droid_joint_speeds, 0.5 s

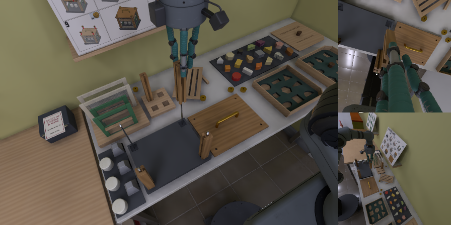R joints 23 -47 17 87 -25 88 -65, 531 87 325, 1 3 -100, 89 -47 -1, 29. Torso joints 855. Base. Camera 192 273 670, 53 -19 -82, -46 -89 -9

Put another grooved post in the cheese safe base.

[0.12, -0.16, 0.21, 0.43, 0.29, -0.80, 0.30, 1.00, 0.000, 0.000, 0.000, 0.000]
